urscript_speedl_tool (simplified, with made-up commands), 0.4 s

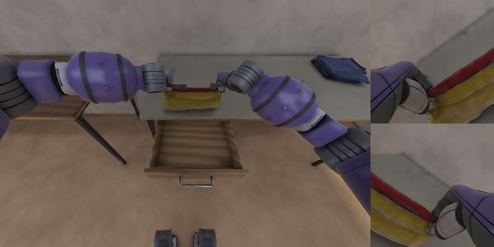R 151 352 462, 0 97 25, 1 -25 97, 5, tips 14 42 124, 18 62 125, 4 63 126, -13 55 122. L -71 353 461, 0 97 26, -1 26 -97, 4, tips 15 -46 123, 21 -65 125, 4 -65 125, -13 -59 122. Base. Head 0 52. Camera 1265, 0 78 62, 100 0 0

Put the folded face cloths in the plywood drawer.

right: speedl(in_tool([-0.020, -0.088, -0.002, -0.05, -0.01, 0.00]), a=5)
right: rq_move(254)
right: set_thumb([0.000, 0.000, 0.000])
right: set_index([0.000, 0.000, 0.000])
right: set_middle([0.000, 0.000, 0.000])
right: set_ring([0.000, 0.000, 0.000])
left: speedl(in_tool([0.020, 0.089, -0.002, 0.03, 0.00, 0.00]), a=5)
left: rq_move(255)
left: set_thumb([0.000, 0.000, 0.000])
left: set_index([0.000, 0.000, 0.000])
left: set_middle([0.000, 0.000, 0.000])
left: set_ring([0.000, 0.000, 0.000])
set_base([0.000, 0.000, 0.000])
set_head([0.00, 0.00])
